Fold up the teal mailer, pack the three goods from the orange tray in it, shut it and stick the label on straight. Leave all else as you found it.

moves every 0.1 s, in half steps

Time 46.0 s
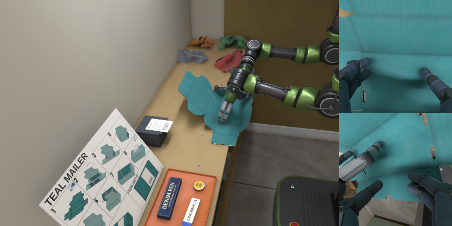C535 R569688538486589457552544573044t500468646i512530647m488528647e669646551 L544699522470595507534504594089t500554645i512448647m488447647e626645454

Rm500504500 Lt500493501
Lm500512501
Rm500504500
hold
hold
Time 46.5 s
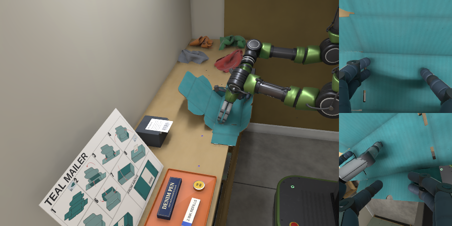C535 R569688538486589457552544573045t500468646i512530647m488530646e669646551 L544699522470595507533504594089t500554645i512448647m488447647e626645454

Rm500503501
hold
Rm500503501
Lt500492502
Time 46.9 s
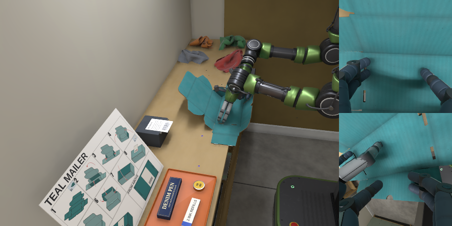C535 R569688538486589457552544573045t500468646i512530647m488531647e669646551 L544699522470595507533504594089t500554645i512448647m488447647e626645454

hold
hold
hold
Rm500502500 Lt500492501
hold
hold
Lt500492500m500513500
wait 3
Rm500501500 Lm500512501
hold
hold
Lt500492501
R500498500t500496499i500504500m500505500
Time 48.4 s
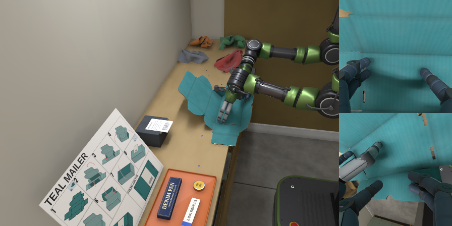C535 R569688539486589457552544573045t500468646i512530647m488531647e669646551 L544699522470595507534503594088t500553645i512448647m488448646e626645454

R500478504t500488500i500513500m500515500 Lm500511502
R500458511t500480500i500521500m500526499
R500440515t500475500i500525500m500535497
R500440520500502500500t500474500i500527500m500540494 L507522494497500501500
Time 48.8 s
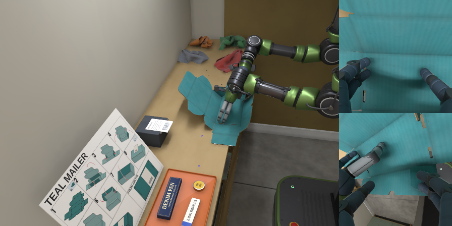C535 R569682540485589457552544573086t500449646i512549647m488555646e668646551 L544699522470595507534504594088t500553645i512448647m488448647e626645454

R507448534500512496500t500477499i500523499m500536491 L510522493501500512500
R513462550501526492500t500475494i500527493m500521493 L512520492505498524500t500492502
R516468562501538487500t500463482i500527487m500514492 L515520491506498536500
R519472565499542487500t500455469i500529483m500516489 L515520491506498540500t500494501m500510501
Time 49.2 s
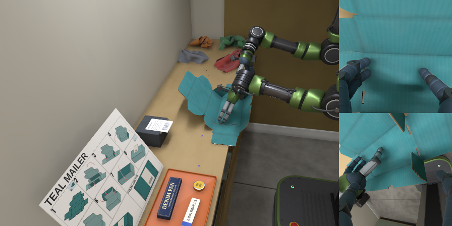C535 R570675548484590459562541566126t500418641i512582642m488589638e670646551 L544698522460591509533505594087t500552646i512448647m488449647e632646451

R520478564498542486500t500475482 L515518491506496540500
R517484560498540486500t500493494i500512492m500508494 L512518492505496537500
R509496554497538483500t500504504 L510516493504496526500t500495501
R502514549494534480500 Lm500507501
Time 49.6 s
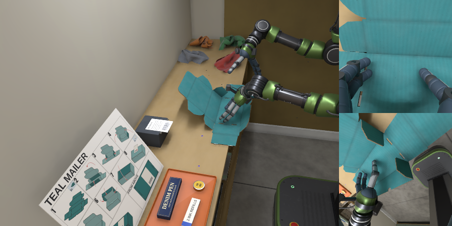C535 R574672559482591462580536548126t500395625i512602629m488602629e672646550 L546698521440579513530507595085t500552646i512448647m488451647e641646444

R495532541490532474500 Lm500506500
R488546536487528470500 Lt500496500
R485554533487526470500 Lm500505500
R486556531487526470500 Lm500504500
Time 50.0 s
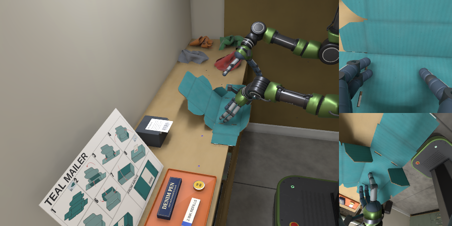C535 R572678565490590458592524530126t500397627i512603628m488602629e668646553 L546698521439578513529507595085t500552646i512448647m488451647e642646444

R487556529487526470500 Lt500497500m500503500
R487554529485526469500
R487554529485526469500 Lm500502500
R488550527487524470500 Lt500498500
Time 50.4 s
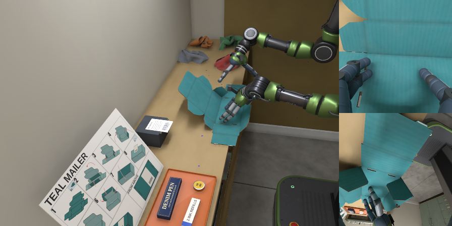C535 R570688571499587450599508514126t500397627i512603628m488602629e662645557 L546698521439578513529507595085t500552645i512448647m488451647e642646444

R492536518492518479500 Lm500501500
R496518509
Lt500499501m500501500
Lm500500501
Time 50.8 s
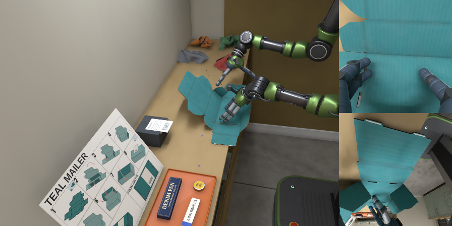C535 R569693573503584447600499506126t500397627i512603628m488602629e658645559 L546698521439578513529507595085t500551645i512448647m488450646e642646444

Lt500500501
Lm500499501
Lm500498500
Lt500501500m500497500
hold
Lm500496500
hold
Lt500502500m500495500
hold
Lm500494499
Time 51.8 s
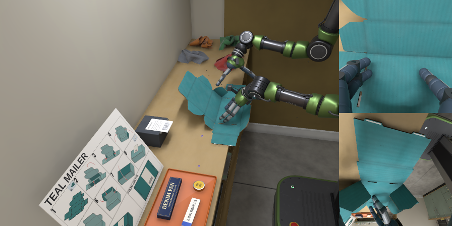C535 R569693573503585447600500506126t500397627i512603628m488602629e658645559 L546698521439578513529507595086t500552646i512448647m488451647e642646444

Lt500503500
Lm500494499
L504514495
Lt500503500
Lm500499501
hold
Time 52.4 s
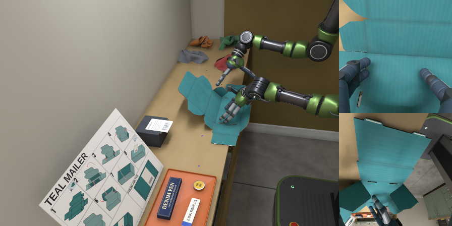C535 R569693573503585447600500506126t500397627i512603628m488602629e658645559 L546698521439578514529506596089t500553645i512448647m488445646e642646443

hold
R488514488491504500500 Lm500500501
R475530478482508501500
R467538470476510500500 Lm500501500
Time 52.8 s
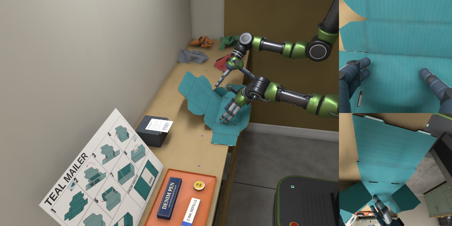C535 R567695571502582443600500504126t500397627i512603628m488602629e657644559 L546698521439578513529507596089t500553645i512448647m488446647e642646443

R468536468476510500500 Lt500503500
R473528464476506500500
R479520460478504499500 Lm500502500
R484514458480502500500
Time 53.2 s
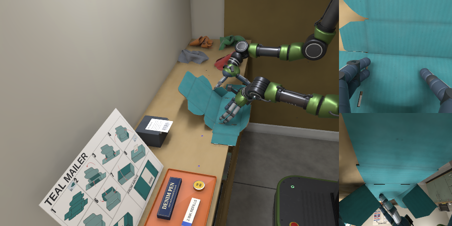C535 R562700565500573432600500500126t500397627i512603628m488602629e653643561 L546698521439578513529506596089t500553645i512448647m488446646e642646443

R488506459482502501500
R497498463482504501500 Lm500503501
R504488471482508501500
R511486474484512502500
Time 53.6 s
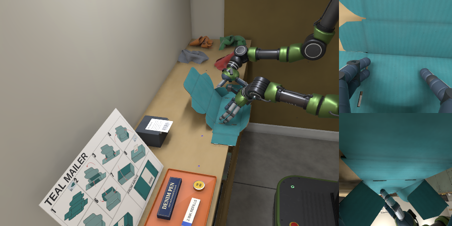C535 R561700559498565424600500497126t500396627i512603628m488602629e653643561 L546698521439578513529506596089t500553645i512448647m488446646e642646443

R511486474484514502500t500501500 Lt500503501
R510488472486518502500 Lm500504501
R506490472490520502500
R505494478495514502500 Lm500505500
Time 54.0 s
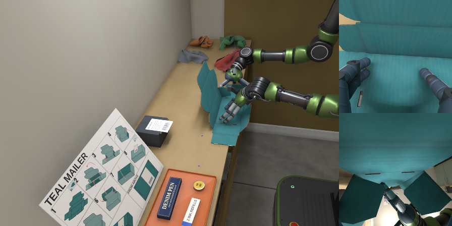C535 R562698555489558419599500486126t500399628i512603628m488602629e659645557 L546698521439578514529506596089t500553646i512448647m488446647e642646443

R504496486497506501500
Rt500498498
R500500496t500497497 Lt500504499
hold
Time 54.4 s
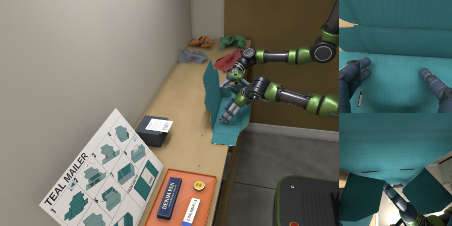C535 R562697553485557419598500482126t500399628i512603628m488602629e662645556 L546698521439578514529506596089t500553646i512448647m488447646e642646443

Rt500499499i500495503m500495503 Lm500505500
R500498496t500500499i500494504m500494504
R499496497500500500500t500499500i500495503m500495503
R497494497t500499500i500495503m500495503 Lt500503500
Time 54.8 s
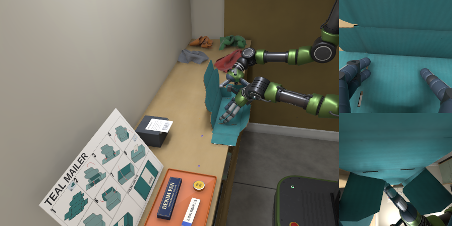C535 R562697553485557419598500482126t500400629i512597632m488597632e661645556 L546698521439578513529506596089t500554645i512448647m488448646e642646443

R496494498499502502500i500495503m500495503
R496494498499502502500t500499499i500495503m500501499 Lm500504501
R496492498499504502500i500495503m500502499
R496492498i500496503
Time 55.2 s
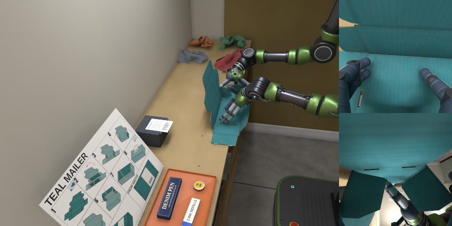C535 R561696553484556419598500480126t500397627i512592635m488596633e662645556 L546698521439578513529506596089t500554645i512448647m488448646e642646443

R496492498500504500500i500495504
R496494498498504499500i500494504
R496494498i500493504 Lt500502500
R496494498499504502500i500494504
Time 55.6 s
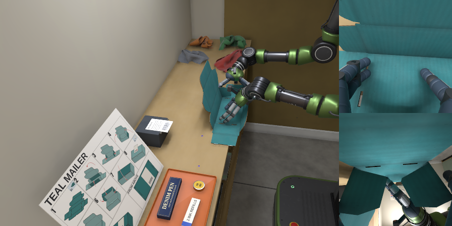C535 R560695553482555418598499478126t500397627i512585640m488598632e662645556 L546698521439578513529507596089t500554645i512448647m488448646e642646443

R496494500499504502500i500495503
Ri500496503
R498498499i500495503 Lm500505501
Ri500495503
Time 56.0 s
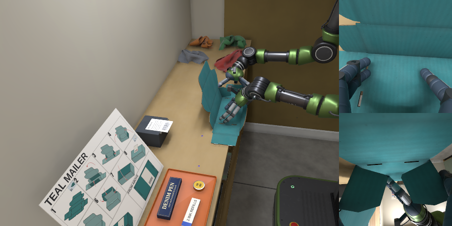C535 R560694553481554418597500477126t500397627i512581643m488598632e662645556 L546698521439578513529507596089t500554645i512448647m488448646e642646443

Rt500503503i500498501m500497502
Rt500505504i500497501m500496503
Rt500506504i500496501m500495503
Rt500504503i500496502
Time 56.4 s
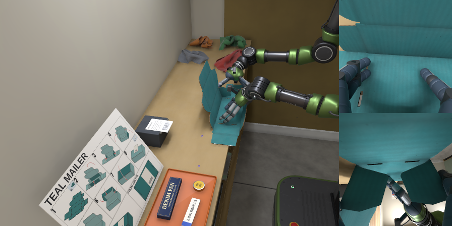C535 R560694553481554418597500477126t500400630i512579644m488595633e662645556 L546698521439578513529507596089t500553645i512448647m488448647e642646443

R501500498i500496502
Rt500502502i500494503m500497502
Rt500503502
hold
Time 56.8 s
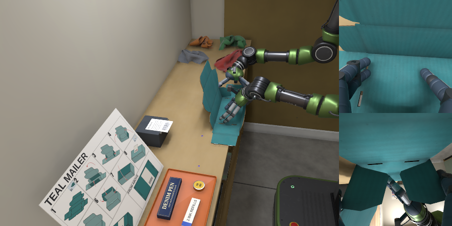C535 R560694553481554418597500477126t500402631i512576645m488592635e662645556 L546698521439578513529507596089t500553645i512448647m488448647e642646443

Rt500503502m500497502
Rt500505503i500493503m500495503
Rt500505503i500492503m500494503
Rt500507504i500490504m500493503
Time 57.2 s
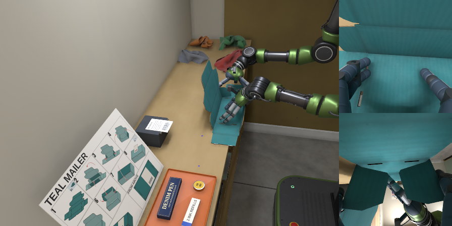C535 R560694553481554418597500477126t500406633i512574646m488588638e662645556 L546698521439578513529507596089t500553645i512448647m488448647e642646443

Rt500507504i500489504m500493504
Rt500508504i500489503m500493503
Rt500507504i500489503m500495503
Rt500506503i500490502m500495502
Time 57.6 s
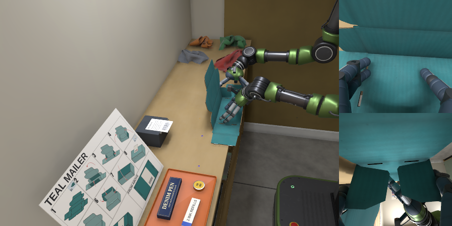C535 R560694553481554418597500477126t500412636i512567648m488580641e662645556 L546698521439578513529507596089t500553645i512448647m488448647e642646443

Rt500505503i500490502m500496502
Rt500505503i500490502m500496502
Rt500511506i500486501m500491504 Lt500502501
Rt500511506i500485501m500491504
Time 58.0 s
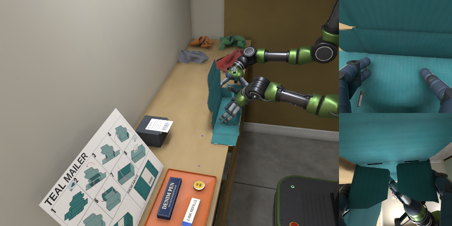C535 R560694553480554418597500477126t500417639i512563649m488574644e662645556 L546698521439578513529507596089t500553645i512448647m488448647e642646443

Rt500511506i500484501m500491504
Rt500518509i500474499m500483505 Lt500502500
Lm500505500
Ri500475499
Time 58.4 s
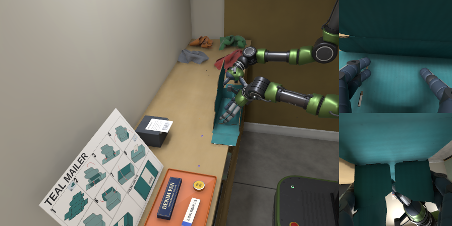C535 R560694553480554418597500476116t500427646i512559647m488560649e662645556 L546698521439578513528506596089t500553646i512448647m488448647e642646443

Rt500513504i500473499m500494501
hold
Rm500493501 Lt500502499
L505508498
Ri500473500m500492502 L503492499
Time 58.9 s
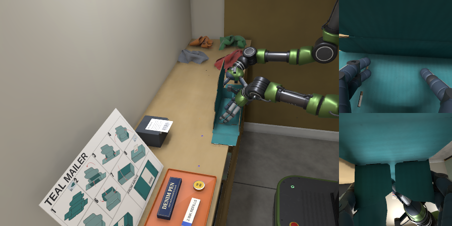C535 R560694553480554418597500476115t500428646i512560647m488560649e663645555 L546698521439578513528507596089t500554645i512448647m488448646e642646443

L503474499496502498500t500501500
Ri500472500m500491502 L501458498
Ri500471500m500490502 L501454498t500499500m500498500
L503470499m500496500
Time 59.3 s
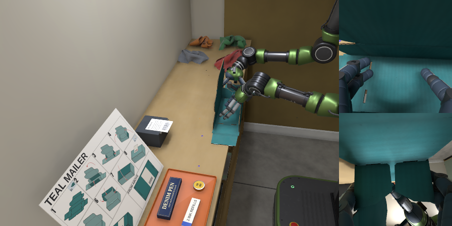C535 R560694553480554418597500477115t500427646i512559647m488559649e662645556 L545693521439578512529508595088t500555645i512448647m488452647e642646443

hold
hold
hold
L509462495t500496501i500502500m500502500
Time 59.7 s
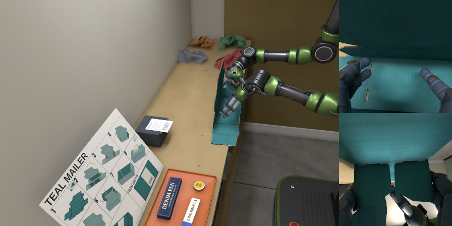C535 R560694553481554418597500477115t500427645i512559647m488559650e662645556 L546691521439579512529508595089t500554645i512448647m488449647e642646444

L516428494501498503500t500488501i500510500m500510500
L518410495500496511500t500487500i500512500m500511500
L513422499500494520500t500489500i500512500m500511500
L506438507498492528500t500489500i500512500m500512500
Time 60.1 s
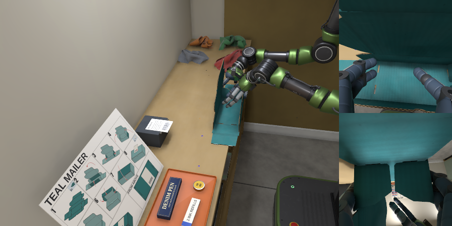C535 R560694553481554418597500477115t500427645i512559647m488559650e662645556 L548677521434574511526510596063t500540646i512460647m488460647e644646441

L499450513500492535500t500497500i500502500m500502500
L496456514498490539500t500490498i500507499m500507499
L495458515499490541500t500496500i500504500m500504500
L495456515499490541500t500496500i500505500m500505500
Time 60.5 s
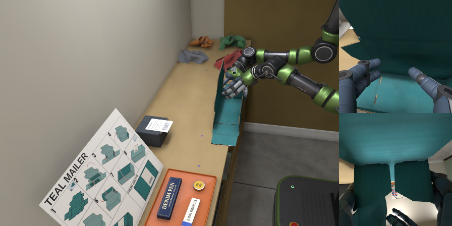C535 R560694553481554418597500477115t500427645i512559647m488559650e662645556 L546669523418557505517516597048t500532645i512467646m488467647e646646439

L493460515501492538500t500493499i500506499m500506499
L478468514501496527500t500480495i500515497m500515497
L460480515t500501500i500501500m500501500
L447490516
